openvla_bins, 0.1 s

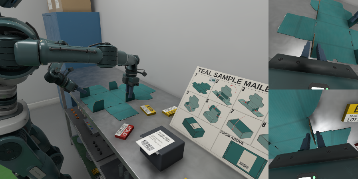R -33 33 1009, -12 94 31, 56 32 -76, 22. L -319 10 1065, 65 40 64, 56 31 -77, 22. Base. Camera 474, -1 -92 -40

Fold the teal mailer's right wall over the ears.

128 128 128 128 128 128 50 128 128 128 128 128 128 52 128 128 128
